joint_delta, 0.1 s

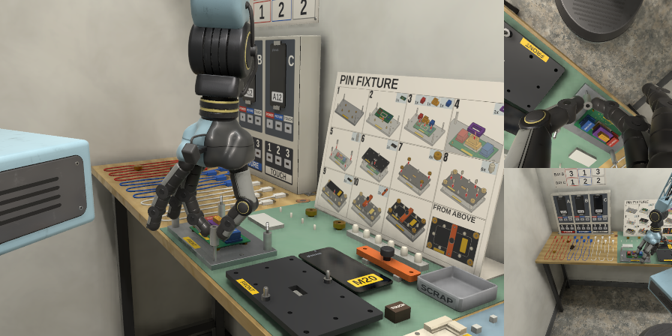R joints 27 31 22 138 -29 16 -78, 480 -36 72, -1 7 -100, -14 99 7, 9, tips 0 -18 175, 30 95 176, 0 15 177, -30 95 176. Torso joints 516. Base. Camera -135 -482 350, 83 50 -23, 52 -85 0

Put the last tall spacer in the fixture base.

R478519473500485471512491t500508497i500500500m500488495r500500500
